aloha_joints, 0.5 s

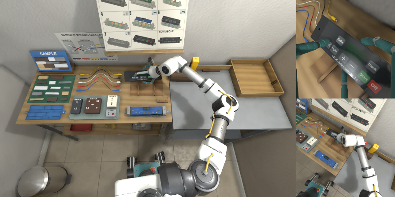R joints 79 44 -73 84 -90 54 -61, 713 -48 87, 41 54 -74, 21 -84 -50, 80, tips 0 -47 200, 41 21 200, -42 20 200. Torso joints 299. Camera 107 -16 953, 43 -6 -90, -15 -99 0
[1.377, 0.763, -1.269, 1.469, -1.570, 0.946, -1.057, 0.46, 0.000, -0.047, 0.200, 0.041, 0.021, 0.200, -0.042, 0.020, 0.200, 0.299]

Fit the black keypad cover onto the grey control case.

[1.368, 0.929, -1.264, 1.806, -1.505, 1.061, -0.786, 0.37, 0.000, -0.047, 0.200, 0.031, 0.019, 0.199, -0.033, 0.019, 0.199, 0.299]
